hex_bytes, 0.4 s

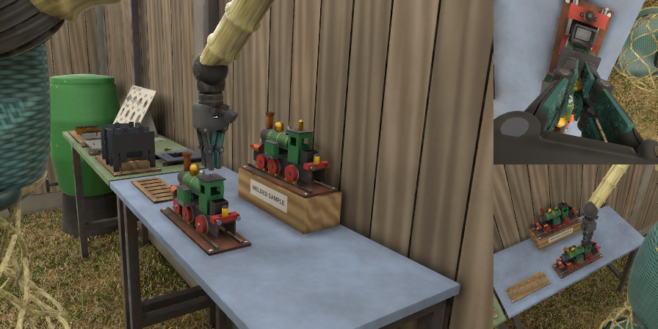R -86 278 1075, 1 100 1, -86 1 -51, 8. Base. Camera 484, 0 26 97, 100 -2 0

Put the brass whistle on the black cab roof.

80280A840800800800FFF800800800
